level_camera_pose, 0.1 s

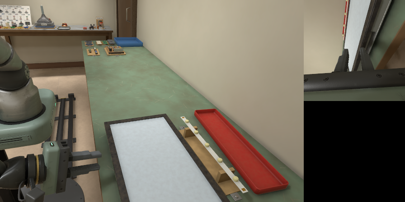R -124 392 369, 82 27 50, -11 94 -32, 25. Base. Camera 461, 3 48 88, 100 -6 0
R469598342582527550489594468025 B500500500

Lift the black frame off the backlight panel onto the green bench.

R469601343588517545492598479025
